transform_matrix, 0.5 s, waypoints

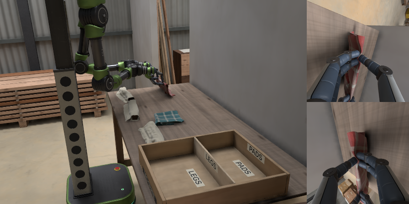R 521 56 108, 70 0 -71, -71 -1 -70, 0, tips 0 -9 144, 12 6 147, -12 8 146. L 523 211 107, 70 7 -72, 71 8 70, 0, tips 0 10 145, 12 -5 146, -12 -5 146. Base. Camera -8 -1818 685, 22 91 -35, 97 -25 -4
right matrix: 0.006 -0.711 0.703 0.521 -1.000 -0.008 0.001 0.056 0.005 -0.703 -0.711 0.108; gripper: 0.000; thumb: 0.000 -0.009 0.144; index: 0.012 0.006 0.147; middle: -0.012 0.008 0.146
left matrix: -0.105 0.711 0.695 0.523 0.994 0.078 0.070 0.211 -0.004 0.699 -0.715 0.107; gripper: 0.000; thumb: 0.000 0.010 0.145; index: 0.012 -0.005 0.146; middle: -0.012 -0.005 0.146
base: 0.000 0.000 0.000

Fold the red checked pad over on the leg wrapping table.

right matrix: 0.004 -0.711 0.703 0.513 -1.000 -0.006 -0.001 0.056 0.005 -0.703 -0.711 0.100; thumb: 0.000 0.000 0.140; index: 0.012 -0.004 0.143; middle: -0.012 0.002 0.143
left matrix: -0.107 0.711 0.694 0.515 0.994 0.080 0.072 0.211 -0.004 0.698 -0.716 0.100; thumb: 0.000 -0.003 0.139; index: 0.012 0.004 0.142; middle: -0.012 0.005 0.142
